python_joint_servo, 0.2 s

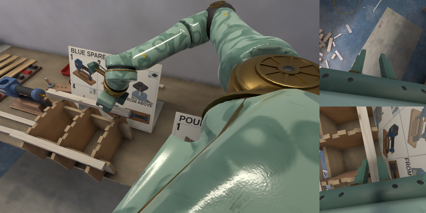R joints 86 63 -100 128 -148 74 37, 439 -230 182, 44 13 -89, 30 -95 0, 21. L joints 20 78 -61 128 35 -84 -49, 342 412 63, 47 33 -82, 58 -82 0, 33. Torso joints 398. Base. Head -54 52. Camera 90 -61 608, 36 -51 -78, -81 -58 0
right.servo_j([1.501, 1.097, -1.739, 2.242, -2.582, 1.296, 0.644])
right.gripper.move(0.021)
left.servo_j([0.341, 1.355, -1.072, 2.241, 0.610, -1.460, -0.861])
left.gripper.move(0.033)
torso.move(0.398)
base.move(0.000, 0.000, 0.000)
head.move(-0.951, 0.901)

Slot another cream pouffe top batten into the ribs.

right.servo_j([1.479, 1.091, -1.744, 2.230, -2.603, 1.279, 0.657])
right.gripper.move(0.000)
base.move(0.000, 0.000, 0.001)
